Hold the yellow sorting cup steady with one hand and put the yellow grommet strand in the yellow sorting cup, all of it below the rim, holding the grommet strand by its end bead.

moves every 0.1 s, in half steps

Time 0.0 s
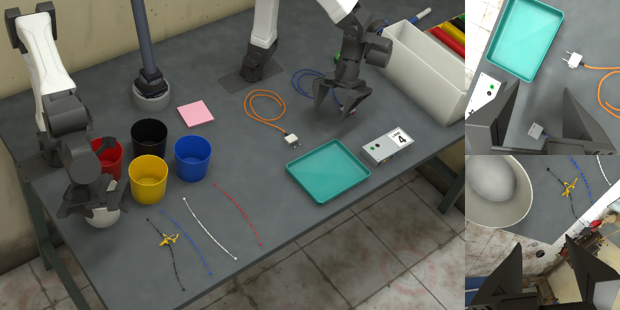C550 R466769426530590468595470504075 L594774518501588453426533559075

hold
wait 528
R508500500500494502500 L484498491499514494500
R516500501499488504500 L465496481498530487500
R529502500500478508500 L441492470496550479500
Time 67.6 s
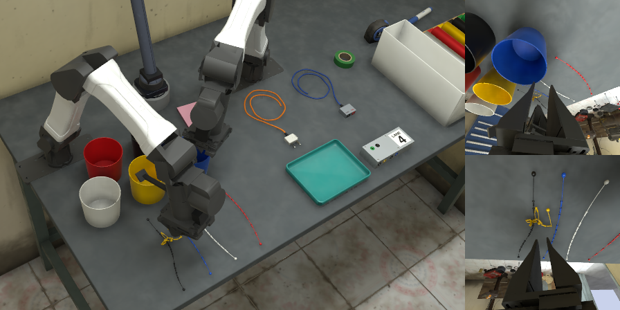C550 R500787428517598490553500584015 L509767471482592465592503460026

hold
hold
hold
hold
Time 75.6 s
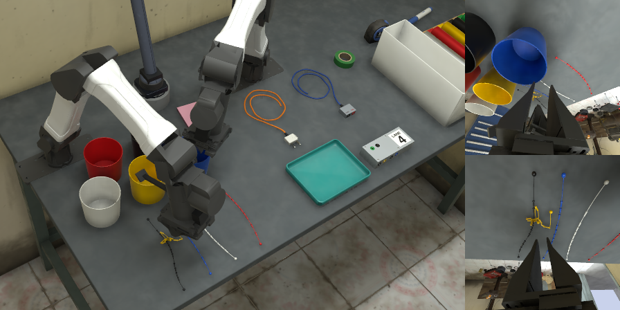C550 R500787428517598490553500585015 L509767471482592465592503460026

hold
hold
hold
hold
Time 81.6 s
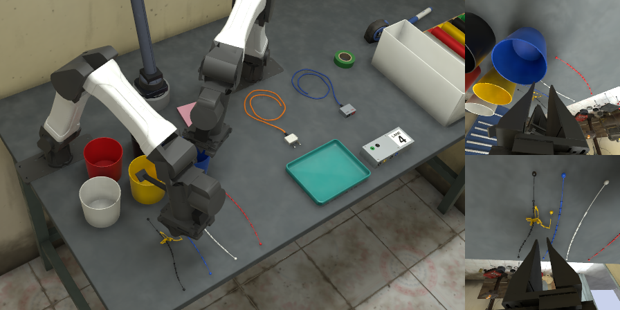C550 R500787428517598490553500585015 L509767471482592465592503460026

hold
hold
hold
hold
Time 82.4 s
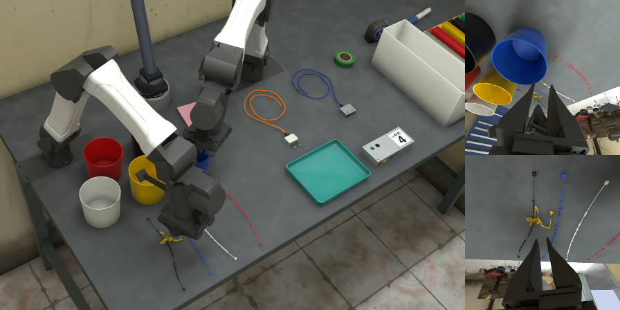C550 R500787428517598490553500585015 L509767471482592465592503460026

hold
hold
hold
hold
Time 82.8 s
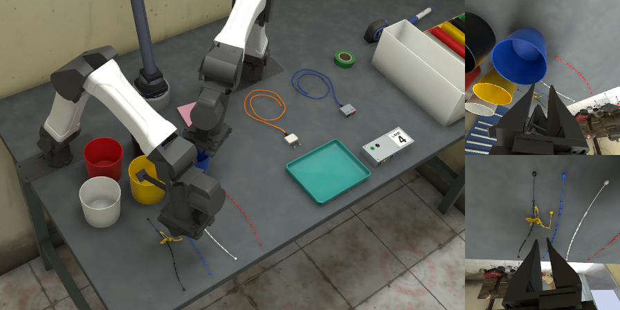C550 R500787428517598490553500585015 L509767471482592465592503460026

hold
hold
hold
hold
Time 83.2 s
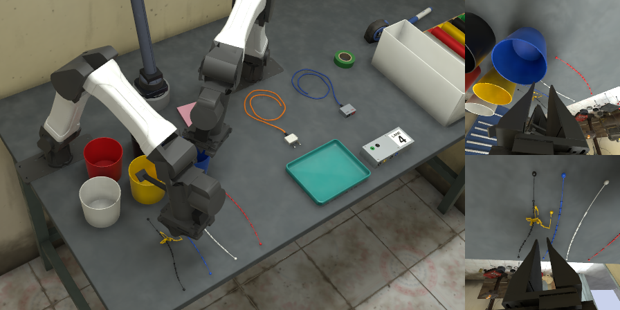C550 R500787428517598490553500585015 L509767471482592465592503460026

hold
hold
hold
hold
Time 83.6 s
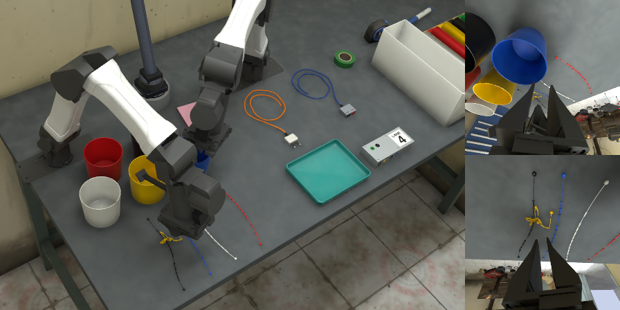C550 R500787428517598490553500585015 L509767471482592465592503460026

hold
hold
hold
hold
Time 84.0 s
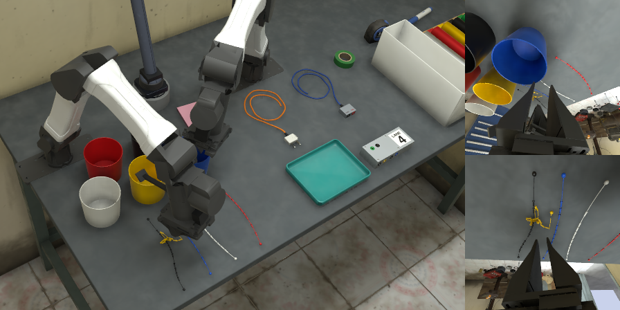C550 R500787428517598490553500585015 L509767471482592465592503460026

hold
hold
hold
hold
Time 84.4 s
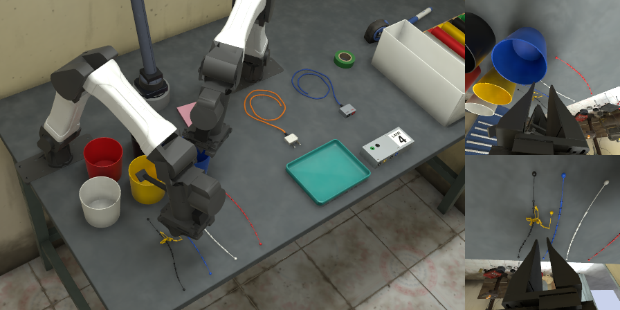C550 R500787428517598490553500585015 L509767471482592465592503460026

hold
hold
hold
hold
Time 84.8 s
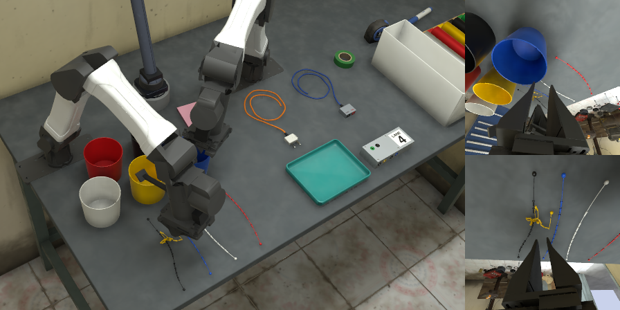C550 R500787428517598490553500585015 L509767471482592465592503460026

hold
hold
hold
hold
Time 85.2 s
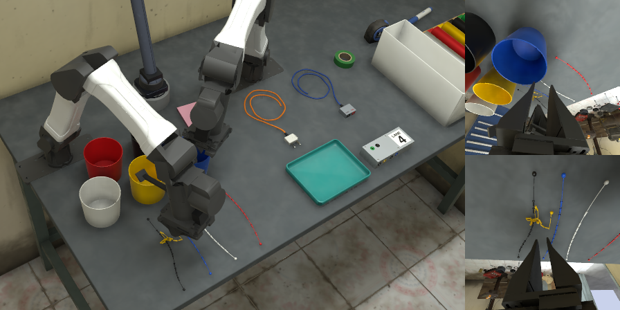C550 R500787428517598490553500585015 L509767471482592465592503460026

hold
hold
hold
hold
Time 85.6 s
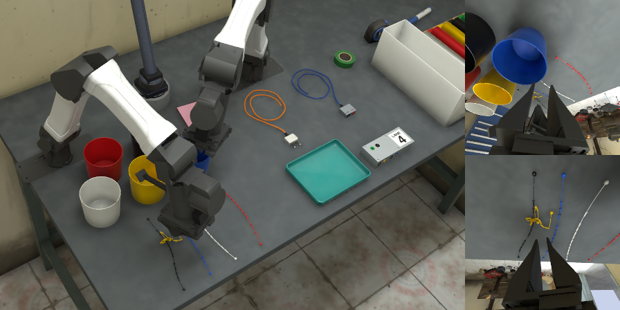C550 R500787428517598490553500585015 L509767471482592465592503460026

hold
hold
hold
hold
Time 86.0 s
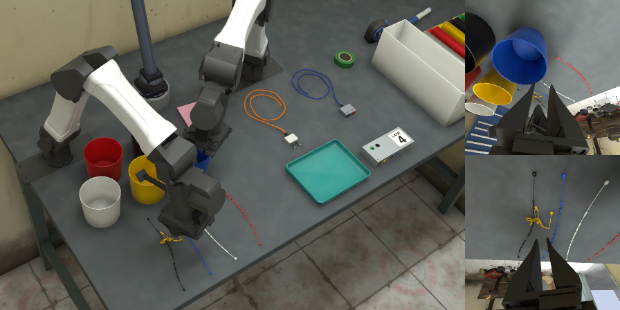C550 R500787428517598490553500585015 L509767471482592465592503460026

hold
hold
hold
hold
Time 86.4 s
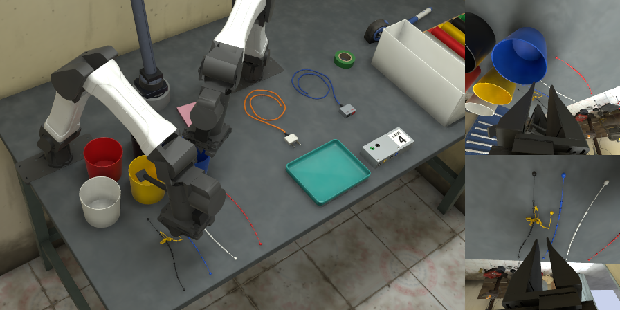C550 R500787428517598490553500585015 L509767471482592465592503460026

hold
hold
hold
hold
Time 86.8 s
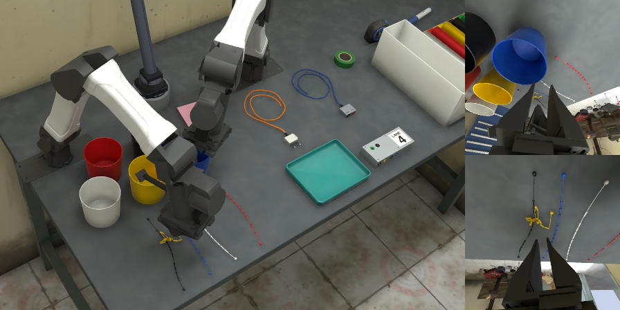C550 R500787428517598490553500585015 L509767471482592465592503460026

hold
hold
hold
hold
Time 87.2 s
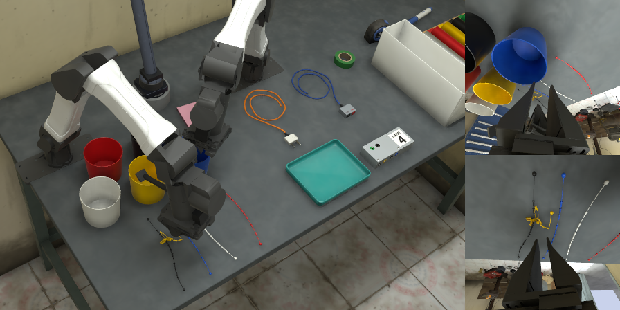C550 R500787428517598490553500585015 L509767471482592465592503460026

hold
hold
hold
hold
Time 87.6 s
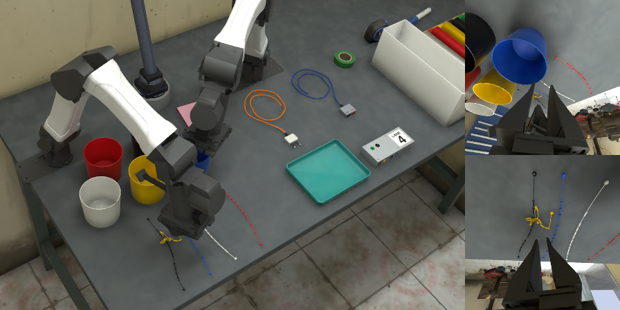C550 R500787428517598490553500585015 L509767471482592465592503460026

hold
hold
hold
hold
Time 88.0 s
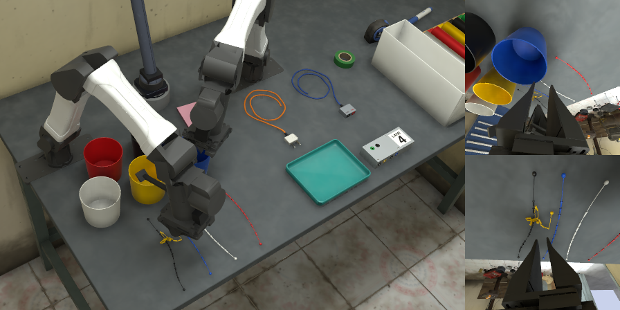C550 R500787428517598490553500585015 L509767471482592465592503460026

hold
hold
hold
hold
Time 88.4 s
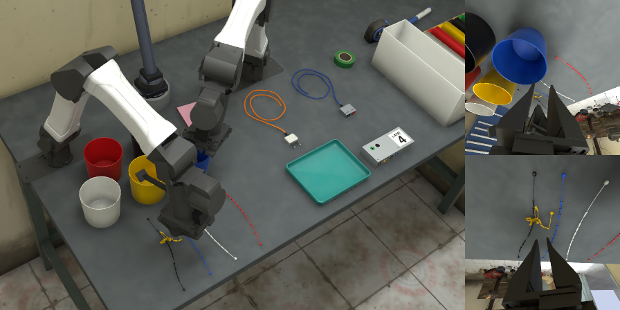C550 R500787428517598490553500585015 L509767471482592465592503460026

hold
hold
hold
hold
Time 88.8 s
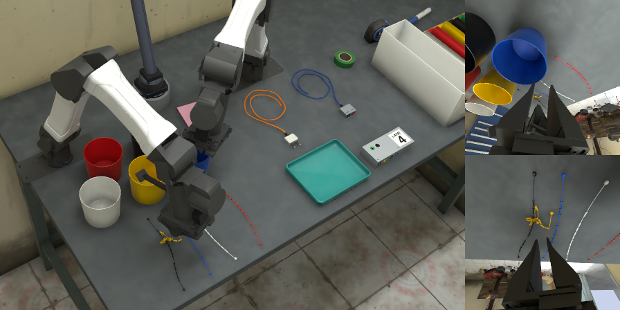C550 R500787428517598490553500585015 L509767471482592465592503460026

hold
hold
hold
hold
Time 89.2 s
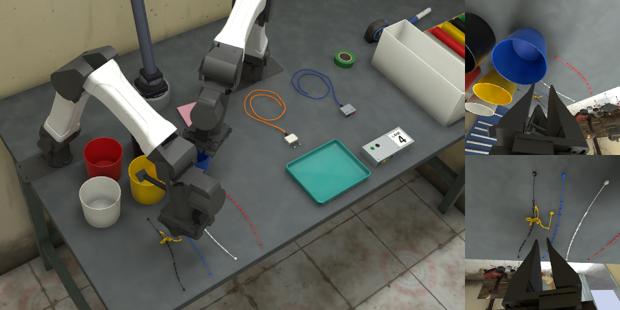C550 R500787428517598490553500585015 L509767471482592465592503460026

hold
hold
hold
hold
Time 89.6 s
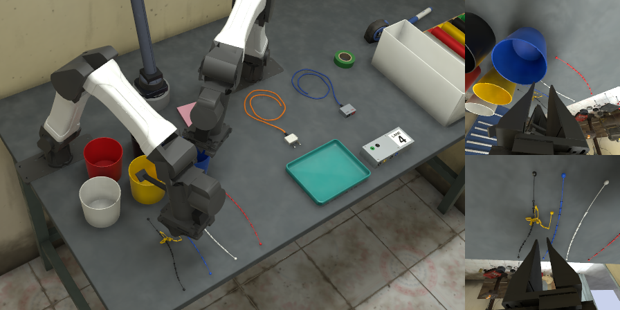C550 R500787428517598490553500585015 L509767471482592465592503460026

hold
hold
hold
hold
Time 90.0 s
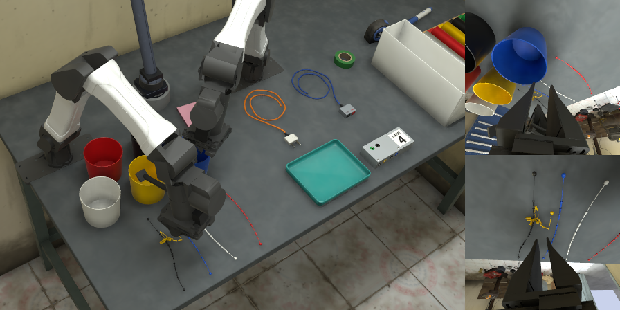C550 R500787428517598490553500585015 L509767471482592465592503460026

hold
hold
hold
hold
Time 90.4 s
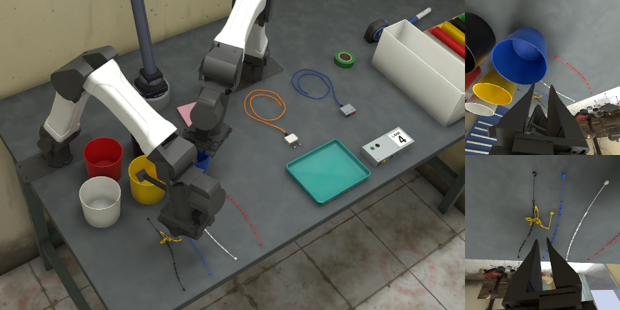C550 R500787428517598490553500585015 L509767471482592465592503460026

hold
hold
hold
hold
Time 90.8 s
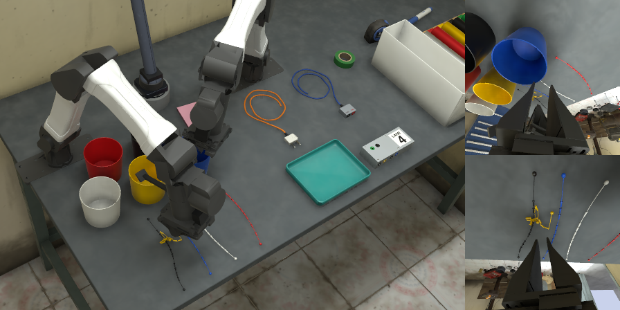C550 R500787428517598490553500585015 L509767471482592465592503460026

hold
hold
hold
hold
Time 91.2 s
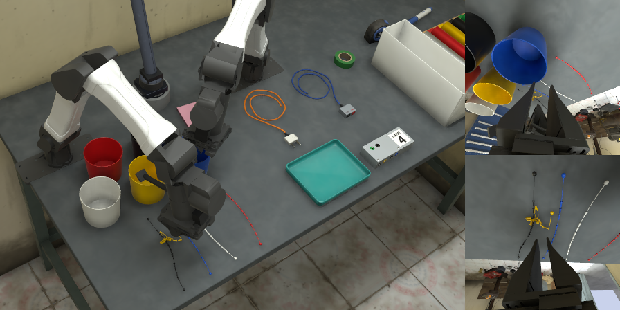C550 R500787428517598490553500585015 L509767471482592465592503460026

hold
hold
hold
hold
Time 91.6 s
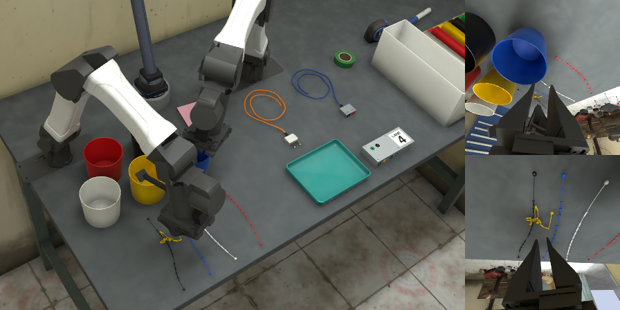C550 R500787428517598490553500585015 L509767471482592465592503460026

hold
hold
hold
hold
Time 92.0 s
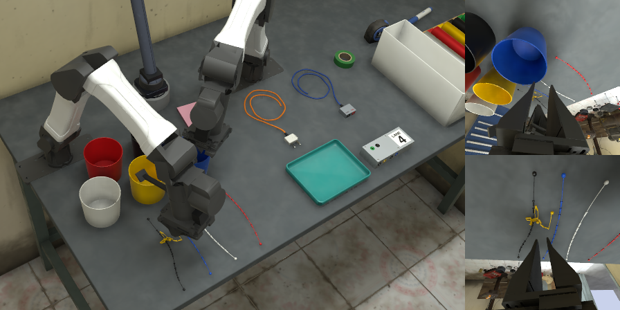C550 R500787428517598490553500585015 L509767471482592465592503460026

hold
hold
hold
hold
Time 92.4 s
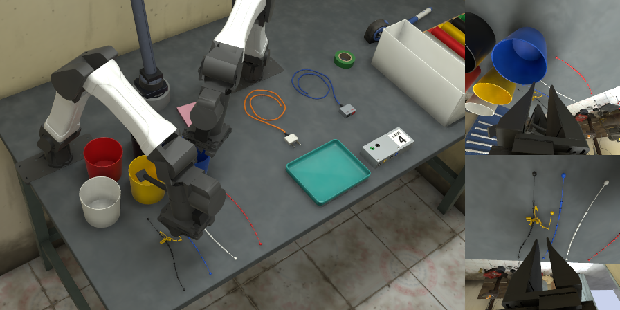C550 R500787428517598490553500585015 L509767471482592465592503460026

hold
hold
hold
hold
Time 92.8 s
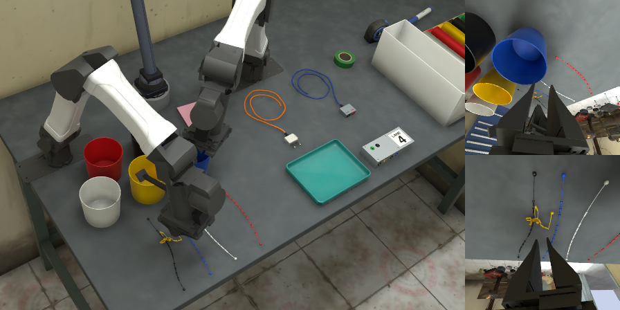C550 R500787428517598490553500585015 L509767471482592465592503460026

hold
hold
hold
hold
